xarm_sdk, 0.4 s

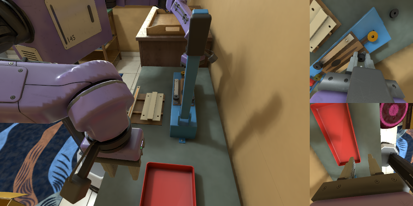R 487 -338 185, 0 0 -100, -96 -28 0, 40. L 508 176 101, -1 0 -100, 54 84 0, 24. Base. Camera 624 -451 524, -32 67 -67, 91 40 -4
right.set_servo_cartesian([486.7, -337.7, 185.2, 179.8, 0.1, -73.9])
right.set_gripper_position(361)
left.set_servo_cartesian([507.6, 176.4, 101.2, -179.9, -0.3, 147.4])
left.set_gripper_position(214)
base.move(0.0, 0.0, 0.0)

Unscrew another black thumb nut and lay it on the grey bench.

right.set_servo_cartesian([486.7, -337.7, 185.1, 179.8, 0.1, -73.9])
left.set_servo_cartesian([507.7, 176.2, 101.1, -179.9, -0.3, 202.5])
left.set_gripper_position(0)
